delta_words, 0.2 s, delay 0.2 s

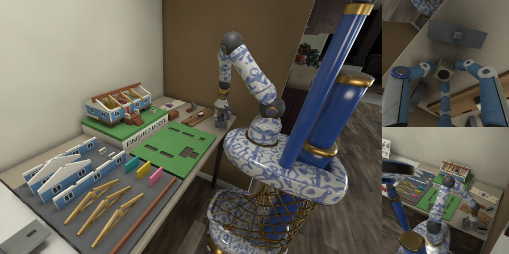R 232 545 1052, 0 100 0, -98 0 20, 43, tips 0 -30 146, 25 15 147, -25 15 147. Base. Camera 558, 3 51 86, 100 -7 0

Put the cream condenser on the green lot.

R right 0 close 27t500509499i490494498m510494498 B500500500
